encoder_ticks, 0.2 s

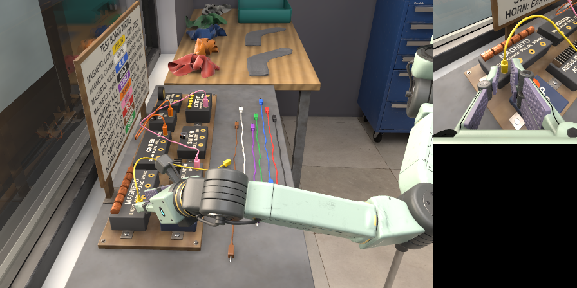R joints -71 75 65 73 72 67 48, 870 256 85, 64 -54 -54, -64 -77 0, 18. Torso joints 605. Base. Camera 697 854 594, 5 -85 -52, -100 -4 -2
1238,2896,2792,2874,2869,2808,2591,18,605,0,0,2048

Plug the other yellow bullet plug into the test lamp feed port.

1214,2912,2781,2897,2843,2866,2617,18,605,0,0,2048
